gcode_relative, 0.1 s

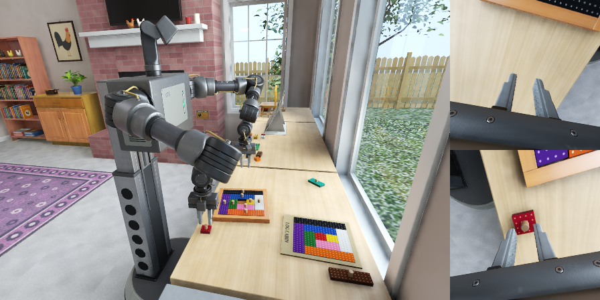R 294 -186 772, 0 0 -100, 100 10 0, 28. L 388 232 830, 0 0 -100, -99 -13 0, 28. Base. Camera 580 -910 1382, -24 90 -37, 97 24 -4

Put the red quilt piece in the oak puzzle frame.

T1 G91 G1 X0.0 Y0.4 Z-2.0
